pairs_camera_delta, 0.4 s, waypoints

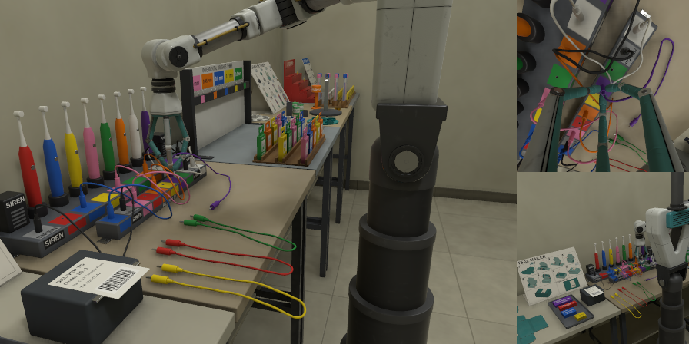R -236 -11 1078, 2 95 31, 95 8 -29, 8, tips 0 -10 198, 9 6 198, -9 5 198. Base. Camera 391, -1 -95 -31

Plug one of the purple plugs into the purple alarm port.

position x=-1 y=+5 z=+1 rotation rx=+0.0 ry=-0.1 rz=+0.1 grip=-8 thumb thumb_x=+0 thumb_y=+9 thumb_z=-3 index index_x=-14 index_y=-8 index_z=-5 middle middle_x=+13 middle_y=-7 middle_z=-5 | base forward=+0 left=+0 turn_left=+0.0
